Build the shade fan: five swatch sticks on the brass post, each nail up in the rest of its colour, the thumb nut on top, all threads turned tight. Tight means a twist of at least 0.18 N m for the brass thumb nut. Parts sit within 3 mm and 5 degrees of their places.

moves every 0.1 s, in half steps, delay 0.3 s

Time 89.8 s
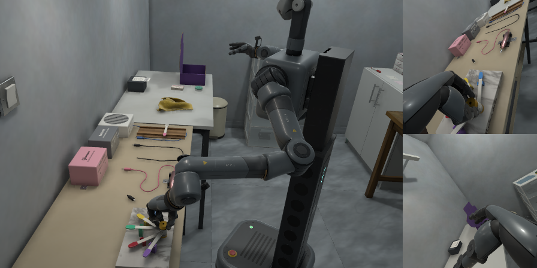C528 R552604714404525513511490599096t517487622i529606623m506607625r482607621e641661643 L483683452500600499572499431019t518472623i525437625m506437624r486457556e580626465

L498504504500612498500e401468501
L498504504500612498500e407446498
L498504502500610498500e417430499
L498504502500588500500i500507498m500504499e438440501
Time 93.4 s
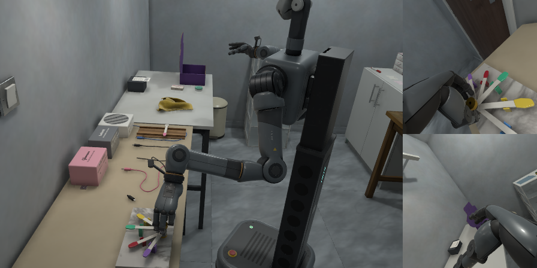C528 R552604714404525513511490599096t517487622i529606623m506607625r482607621e641661643 L483684452499600501518500598035t517479623i526427625m506428624r487459566e573657497

hold
Lt500499500i500501500
Lt500495500i499505500m500504500
L500502500
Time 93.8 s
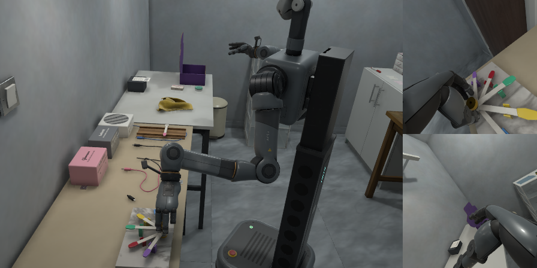C528 R552604714404525513511490599096t517487622i529606623m506607625r482607621e641661643 L483683452500600500500500600035t517479623i526427625m506428624r487459566e568659498

L500502500500502500500t500496500i499505500m500504500
Lt500496500i499506500m500504500
L500500500500502500500t500496500i499506500m500504500
L500500500500504500500i499506500m500504500
R502500500 L500500500500506500500t500501500i500500499m500504500
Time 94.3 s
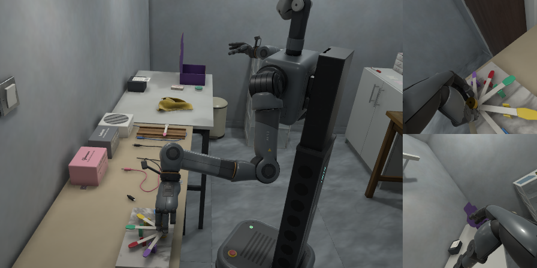C528 R552604714404525513511490599096t517487622i529606623m506607625r482607621e641661643 L483684452500600500500500600027t517475623i525432625m506431624r487459566e568659498

L500500502500506500500t501496499i500504499m500501500
L498500502500512500500t501488497i499508498m500503498r500500498
L498500502500522500500t501484496i499510498m500505498r500500497
L500500502500536500500t501487497i499509498m500505498
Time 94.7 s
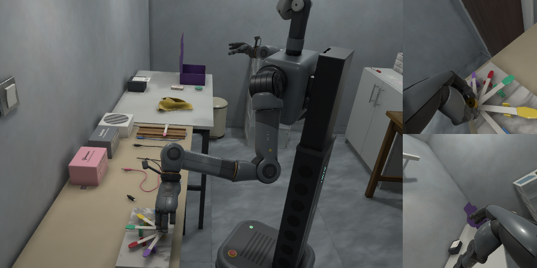C528 R552604713404525513511490599096t517487622i529606623m506607625r482607621e641661643 L483684452500600500503500600022t516474624i525435626m506435625r487459566e569659498

L500500500500550500500r500500497
L500500500502574500500i499509497r500500497e570466462
L500500500502600500500
L500500500500614502500m500505498r500500497
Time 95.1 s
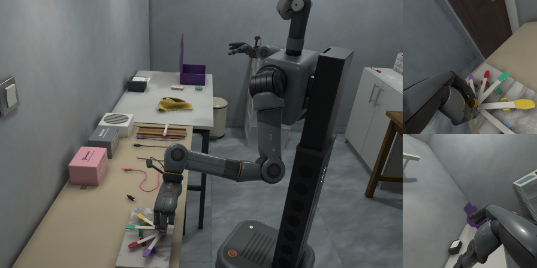C528 R552604713404525513511490599096t517487622i529606623m506607625r482607621e641661643 L482684452500600500519500598020t516472623i525436625m506435624r487459564e573657496

L500498500500616502500t502485496i499509497m500506498
L500498500500614502500t502483495i499510497m500507497r500499497
L500500500502610500500t502482495i499511497
L500500498502608500500r500499498e480412426
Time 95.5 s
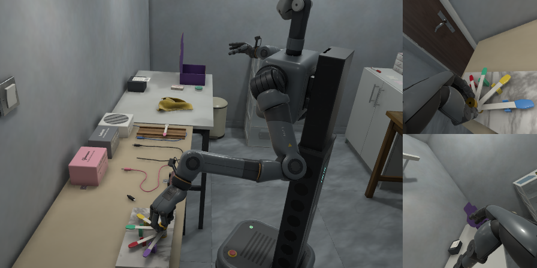C528 R552604713404525513511490599096t517487622i529606623m506607625r482607621e641661643 L483684452501600500577499564020t516472623i525437625m506436624r487459561e589647487

L500500498502606500500r500499498
L500500498502608500500r500499499
L498500498502612500500
L498500498502616500500
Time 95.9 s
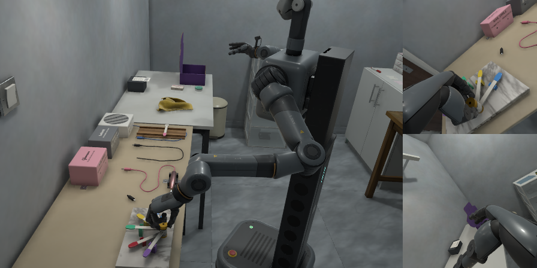C528 R552604713404525513511490599096t517487622i529606623m506607625r482607621e641661643 L483684452501600499599499486019t516472623i525437625m506436624r487458558e592627470

R498500500 L498500498500618500500
L498500498500618500500
L498498498500620498500
L498498498500620498500e392468504
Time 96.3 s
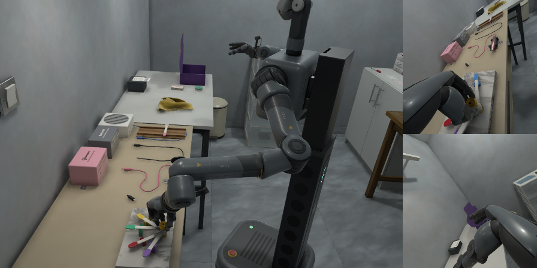C528 R552604713404525513511490599096t517487622i529606623m506607625r482607621e641661643 L483684452500600500557499418019t516472623i525437625m506436624r486457557e575622462

L496498500500618498500e402442503
L498498500500608498500e416430501
L498498500500582498500
R500500502 L498498500500552498500e470478505
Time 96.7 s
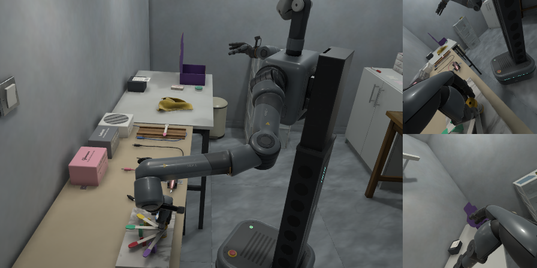C528 R552604713404525513511490599096t517487622i529606623m506607625r482607621e641661643 L483684452499600500474500403019t516472623i525437625m506436624r486457557e552617462

L498498500500524500500
hold
hold
R500500500
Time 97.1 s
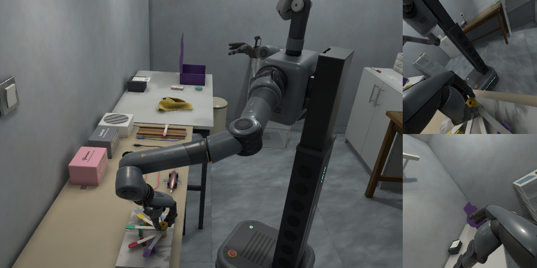C528 R552604714404525513511490599096t517487622i529606623m506607625r482607621e641661643 L483684452500600500423500436019t517472624i525437625m506436624r486457557e540607462

R498500500 L500498500t501489497i499507498m500504499
L500498500500498500500t500498500i500501500m500501500
L500496500500494500500t500501500i500499500m500499500
L500494502500486500500t500501500i500499500m500499500
L500496502500474500500t500502500i500498500m500498500
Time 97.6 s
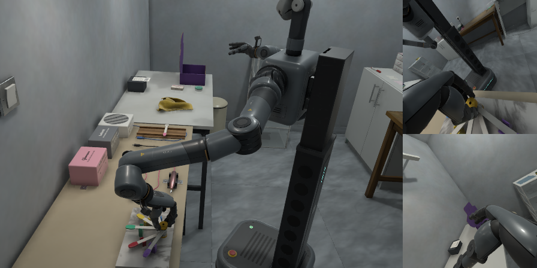C528 R552604714404525513511490599096t517487622i529606623m506607625r482607621e641661643 L483683451500600500421500438020t517472624i525436625m506436624r486457557e540607462

L500498500500458498500t500502500i500498500m500497500
L500498500500436498500t500506500i501491499m500493500r500501503
L500500500498408500500t500505500m500495500r500502506
L502500500498390500500t500503499i501495499m500496500r500503507e578500479
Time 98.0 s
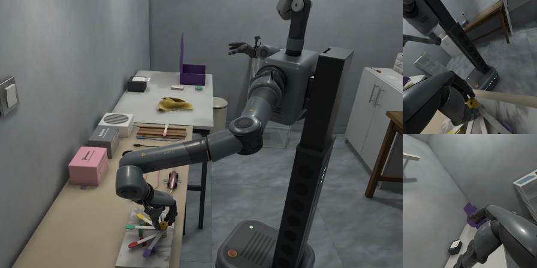C528 R552604714404525513511490599096t517487622i529606623m506607625r482607621e641661643 L483683452500600500426500433024t517475624i525435625m506435624r486457557e541607462

L502500500500382502500i500499500r500501506
L502500502500382502500t500499500i500501500r500500504e616520492
L500498502500382502500r500500503e626564515
L498498500500382502500r500500502e625592541
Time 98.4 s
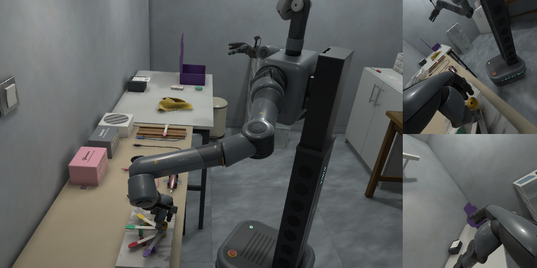C528 R552604714404525513511490599096t517487622i529606623m506607625r482607621e641661643 L483683452501600499483499401036t516480624i526426624m506428624r487460562e552608459

L498498500500384502500e608588555
L498500502500386502500e589580563
L496500504498390502500e569566561
L496500504498390502500
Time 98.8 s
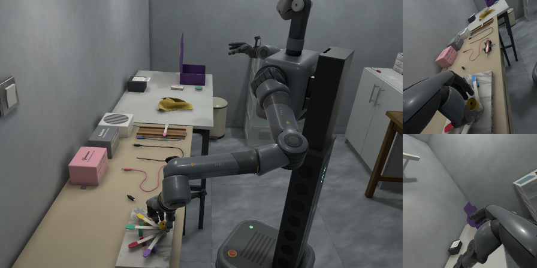C528 R552604714404525513511490599096t517487622i529606623m506607625r482607621e641661643 L483683452501600500565499424035t517479624i526427625m506428624r487460566e577619462

R500500500 L496498502498390502500e522574570
L496500502498390502500
R500500500 L496500502498386500500
L496500504498382500500
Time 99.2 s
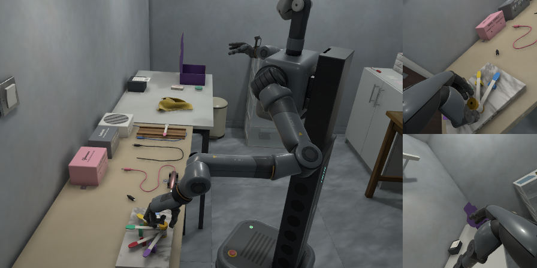C528 R552604714404525513511490599096t517487622i529606623m506607625r482607621e641661643 L483683452501600500600499498035t517479624i526427625m506428624r487460567e592633474

L496502504498382500500
L498504502498384498500
L500502502498406498500e412532540
L500500502498434498500
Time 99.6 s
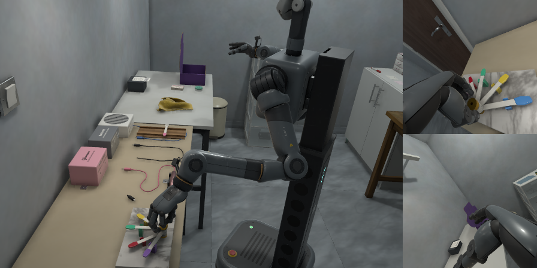C528 R552604714404525513511490599096t517487622i529606623m506607625r482607621e641661643 L483683452500600501568499574035t517479624i526427625m506428624r487460567e586651491

L500500502500466498500
hold
R500500500
L500500500498500498500
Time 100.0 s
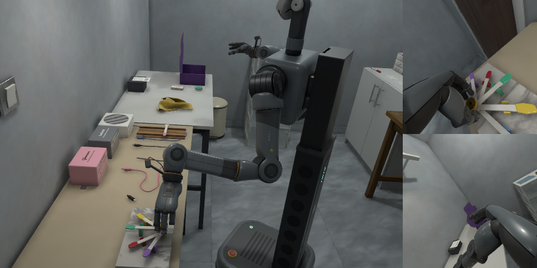C528 R552604714404525513511490599096t517487622i529606623m506607625r482607621e641661643 L483683452499600500505500600035t517479624i526427625m506428624r487460567e569659500

hold
hold
Lt500498500i500502500m500501500
L500500500500502500500t500495500i500504500m500504500
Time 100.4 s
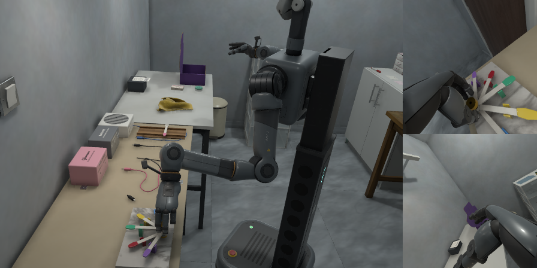C528 R552604714404525513511490599096t517487622i529606623m506607625r482607621e641661643 L483683452500600500500500600035t517479624i526427625m506428624r487460567e567660501

L500502500i500504500
L500502500500502500500t500495500i500504500m500504500
L500500500500502500500t500496500i500504500m500504500
R502500500 L500500500500504500500t500501500i500504500m500504500
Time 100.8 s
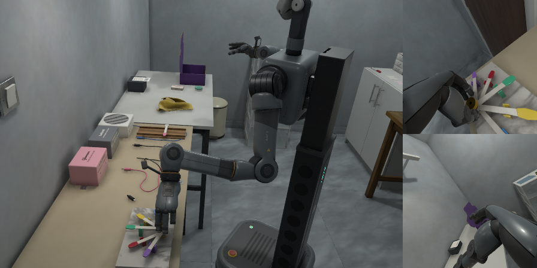C528 R552604714404525513511490599096t517487622i529606623m506607625r482607621e641661643 L483684452500600499500500600030t517476624i526430625m506430624r487460567e567660501

R500500500 L500500500500506500500i500504500m500504500
L500500500502508500500i500505500m500499500
L500500500502516500500t501492498i500502499m500502499r500500499
L500500502500526500500t501485496i500505498m500505498r500500497
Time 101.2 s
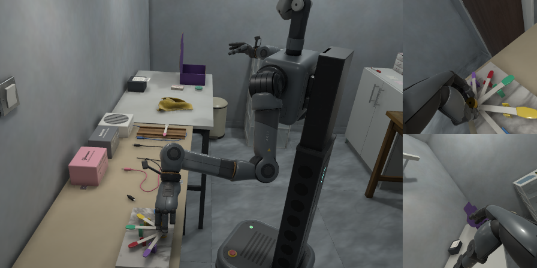C528 R552604714404525513511490599096t517487622i529606623m506607625r482607621e641661643 L482684452500600499502501600024t516474624i525434625m506434624r487460567e567660500

R502500502 L500500502500540500500
L500498500500556500500t501488497i500506498r500500497e556480474
L500498498500582502500r500500497
R500498498 L500498498500604502500t501488497m500505498r500500497
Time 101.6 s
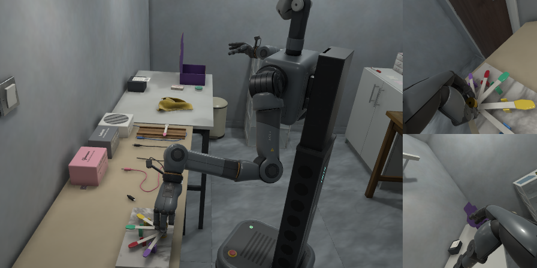C528 R552604714404525513511490599096t517487622i529606623m506607625r482607621e641661643 L482684452501600500518500598021t517472623i525435624m506435624r487460565e571659499

L500498500500614502500t501485497i500506499m500506498r500500497
L500498500500618500500t501484496i499507499r500500497
L498498500500616500500t501483495i499508498m500507497
L498500498502612502500r500499497
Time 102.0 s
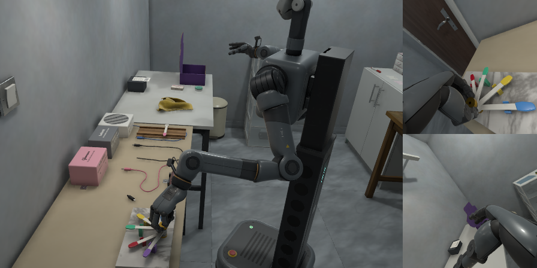C528 R552604714404525513511490599096t517487622i529606623m506607625r482607621e641661643 L483684452501600500574499567020t517472623i525436624m506435624r487460561e585652492

L498498498502610502500e474422428
L498498498502608500500
L498500500502610500500t500483495r500499499
R500500500 L498500500502616500500
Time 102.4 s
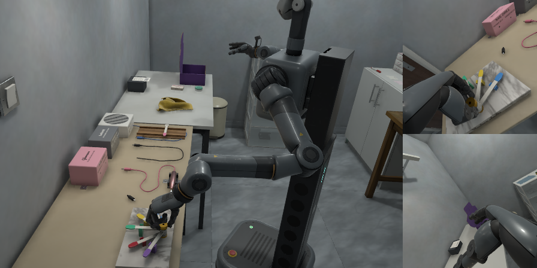C528 R552604714404525513511490599096t517487622i529606623m506607625r482607621e641661643 L483684452501600499600499499019t517472623i525436624m506436624r487459559e593633474

L496498500502618500500
L496498500502618500500
L496498500500618500500
L496498502500620500500
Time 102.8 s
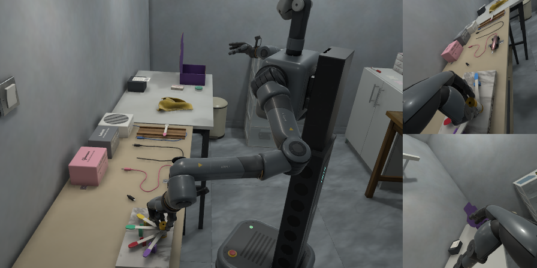C528 R552604713404525513511490599096t517487622i529606623m506607625r482607621e641661643 L483684452500600499559499419019t517472623i525436624m506436623r487458557e578624464

L496498502500620498500e397448499
L496498502500618498500e407424498
L498496500500598498500e430436502
L498496502500570498500e458462505
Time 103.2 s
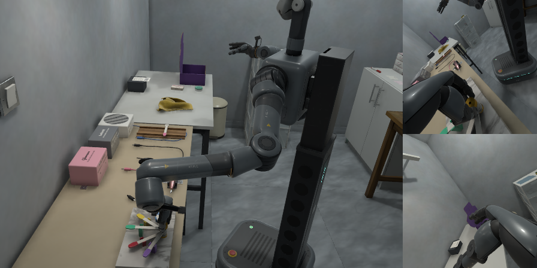C528 R552604713404525513511490599096t517487622i529606623m506607625r482607621e641661643 L483684452499600500476500403019t517472623i525436624m506436623r487458557e555620462

L498498502500540498500
hold
R498500500 L500496502500504500500
hold
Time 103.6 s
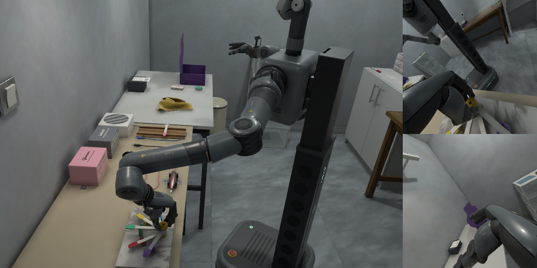C528 R552604714404525513511490599096t517487622i529606623m506607625r482607621e641661643 L483684451500600500426500433019t517472623i525436624m506436623r487458557e541608462

L500498502
Lt499484495i500506498m500505498r500499500
L500496502500498500500t500493498i500503499m500502499
L500496502500496500500t500501500i500499500m500499500r500501500
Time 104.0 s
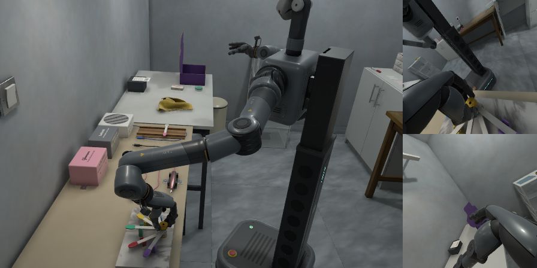C528 R552604713404525513511489599096t517487622i529606623m506607625r482607621e641661643 L483684451500600500421500439019t517472623i525436624m506436623r487458557e540607462

L500494502500490500500i500499500r500501500
L500492502500482500500t500501500i500498500m500498500
L500494500500466500500t500501500i500498500m500498500e508496495
L500498500500450500500t500503500i500496500m500496500
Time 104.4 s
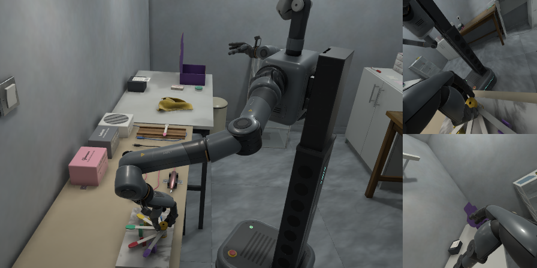C528 R552604713404525513511490599096t517487622i529606623m506607625r482607621e641661643 L483684452500600500422500437022t517474623i525435624m506435624r487458557e540607462

L500500500500426500500t500505500i501494500m500495501r500501504
L500500502500400500500t500504500m500495501r500502506
R502500500 L502498502500386500500r500501508e586498479
L502498500500382500500
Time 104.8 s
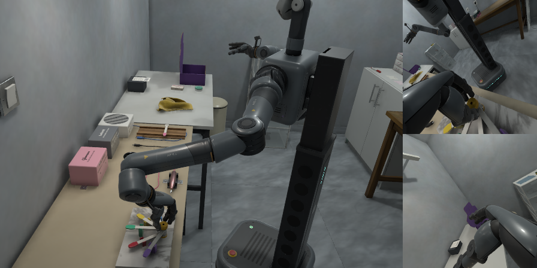C528 R552604714404525513511490599096t517487622i529606623m506607625r482607621e641661643 L483683452500600500444500417028t517476624i525432624m506432624r487458557e543607461

L500498502500380500500r500500504e621534499
L498498502500382502500e630584526
L500500500500380502500e622602549
L498500500500380502500r500500501e603594563
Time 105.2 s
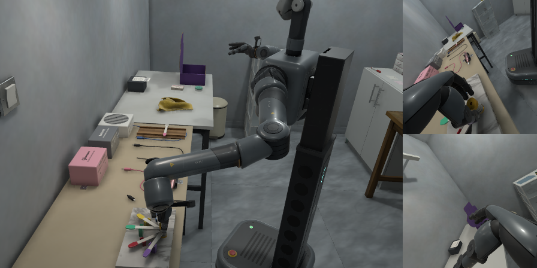C528 R552604713404525513511490599096t517487622i529606623m506607625r482607621e641661643 L483683452501600499525499403035t517479623i526428624m506428624r487460565e560607458

L496498502498384502500e583570561
R500500502 L496498502498390502500
L496500502498392502500e537562562
R500500500 L496500504498390502500
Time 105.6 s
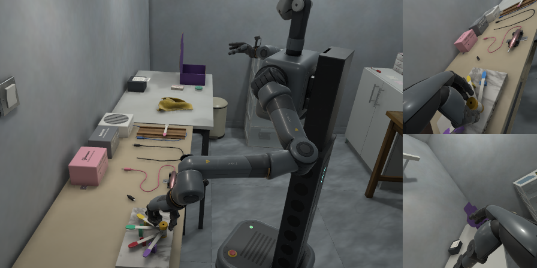C528 R552604713404525513511490599096t517487622i529606623m506607625r482607621e641661643 L483683452502600500586499449035t517479623i526428624m506428624r487460566e585625466

L496500504498386502500
L496500502498382500500
L496502502498382500500
L498504502498382498500
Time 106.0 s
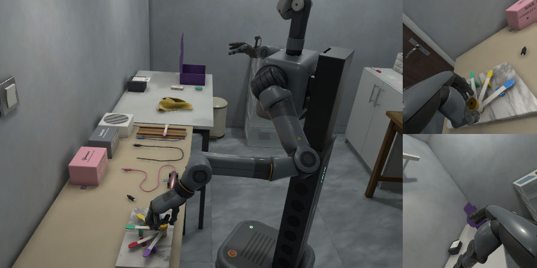C528 R552604714404525513511490599096t517487622i529606623m506607625r482607621e641661643 L483683452500600501592499538035t517479623i526428624m506428624r487460567e593639479

L500504502498394498500
L498502502498420498500e421528531
L500500502498450498500
L500498502500478498500
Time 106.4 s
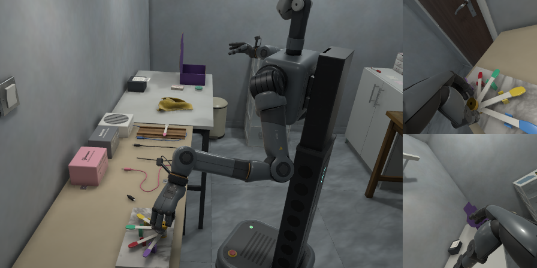C528 R552604714404525513511490599096t517487622i529606623m506607625r482607621e641661643 L483683452499600501531499595035t517479623i526428624m506428624r487460567e579656495

L500498500500494498500
hold
hold
Lt500495500i500504500m500505500
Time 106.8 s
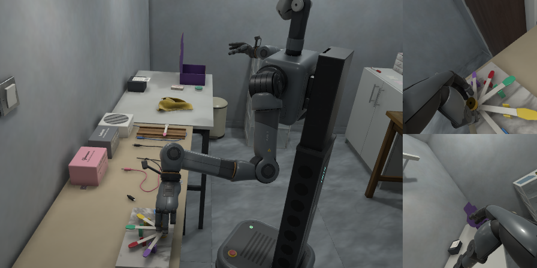C528 R552604714404525513511490599096t517487622i529606623m506607625r482607621e641661643 L483683452499600500500500600035t517479623i526428624m506428624r487460567e568660500

L498502500500502500500
L500502500t500495500m500505500
L500502500500502500500t500496500i500504500m500505500
L500500500500504500500t500496500m500505500
L500500500500504500500t500501500i500504500m500505500
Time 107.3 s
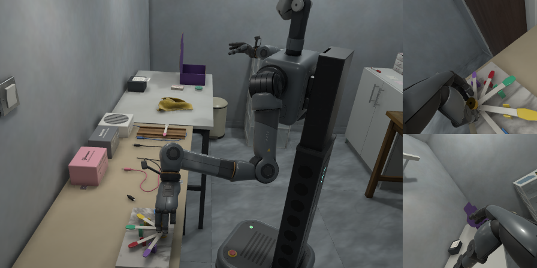C528 R552604714404525513511490599096t517487622i529606623m506607625r482607621e641661643 L482684452500600500500500600029t517476624i526430624m506431625r487460567e567659500

L500500500500504500500i500504500m500499500
L500500502500508500500
L500500502500516500500t500499500i500499500m500502499
L500500502500526500500t500492498i500502499m500506498r500500499
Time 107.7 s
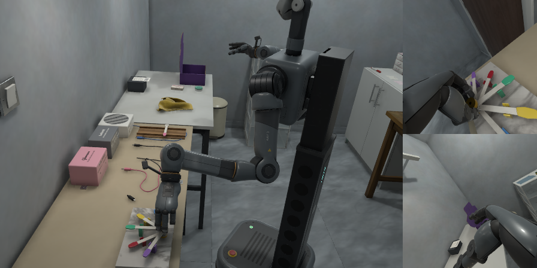C528 R552604714404525513511490599096t517487622i529606623m506607625r482607621e641661643 L482684452500600500502500600023t517474624i525434624m506435625r487460567e568659499

L498500502500540500500t501485496i500506498m500509497r500500497
L498500502500556500500t501481495i499509498m500511496e556478474
L500498500500582500500t501486497i499507499m500509497r500500497
L500498500500604500500t501489498i500505499m500508498r500500497
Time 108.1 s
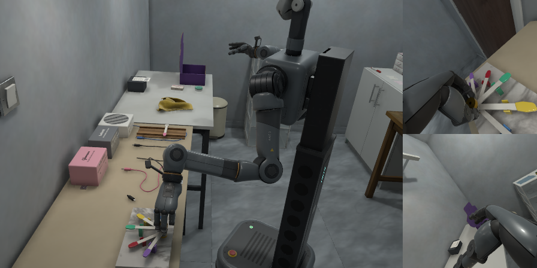C528 R552604714404525513511490599096t517487622i529606623m506607625r482607621e641661643 L483684452500600500514500599023t517474623i525434624m506435625r487460567e571659498

L500498500502614502500t501488497m500508497r500500497
L500500502502616502500t502485496i500506498m500509497r500500497
L500500502500614502500t502483495m500509496r500500497
L500500500500608500500t502482495i499507498m500510496
